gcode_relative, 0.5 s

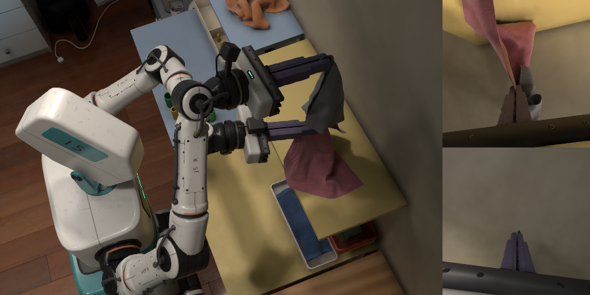R 577 -122 786, 98 7 -21, 7 -100 0, 2. L 579 -127 553, 97 -19 -18, 19 98 -1, 2. Base. Camera 267 -600 1515, 9 46 -88, 93 -35 -9

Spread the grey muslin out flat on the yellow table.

T1 G91 G1 X0.0 Y0.0 Z0.0 A0.0 B0.0 C0.0 S0.3
T2 G91 G1 X0.0 Y0.0 Z0.0 A0.0 B0.0 C0.0 S0.0
